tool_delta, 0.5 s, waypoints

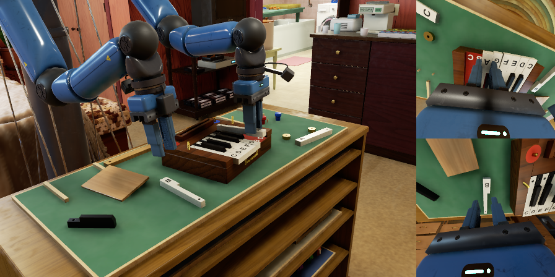R -108 308 708, 13 99 -6, 58 -3 81, 28. L 99 325 851, 4 100 -3, -56 0 -83, 20. Base. Camera 423, -2 38 92, 100 5 0

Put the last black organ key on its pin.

R508437497501499606500 L500500500500500500480 B500500500
